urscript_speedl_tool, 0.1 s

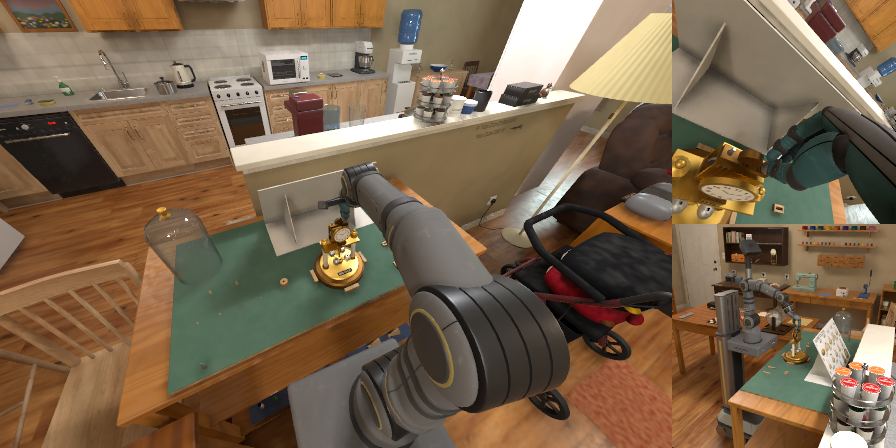R 27 419 488, 0 100 4, -8 -4 100, 0, tips 12 34 104, 20 44 105, 5 47 105. Base. Camera 659, 0 68 73, 100 0 0

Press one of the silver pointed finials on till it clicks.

speedl(in_tool([0.000, -0.002, 0.020, 0.00, 0.00, 0.00]), a=5)
rq_move(255)
set_thumb([0.000, 0.000, 0.000])
set_index([0.000, 0.000, 0.000])
set_middle([0.000, 0.000, 0.000])
set_base([0.000, 0.000, 0.00])
